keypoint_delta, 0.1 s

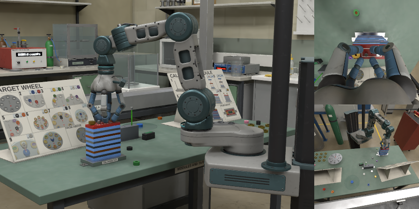R -183 318 1626, 0 100 0, -100 0 4, 32, tips 0 -26 158, 25 0 157, 0 25 157, -25 0 157. Base. Camera 1342, 0 16 99, 100 -1 0

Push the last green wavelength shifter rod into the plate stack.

R500480504496499501505499501i500500500m500500500r499500500 B500500500
